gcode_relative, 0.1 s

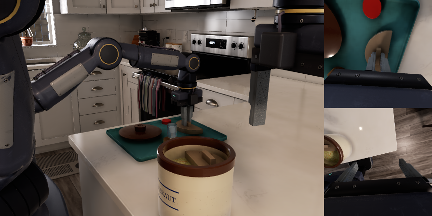R 389 -447 275, -1 0 -100, -8 -100 0, 110. L 665 238 36, 0 0 -100, 100 10 0, 12. Base. Camera 104 -675 400, 43 86 -28, 89 -45 0

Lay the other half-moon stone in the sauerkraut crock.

T2 G91 G1 X-1.6 Y-2.5 Z10.9 A0.0 B0.1 C-0.5 S0.0
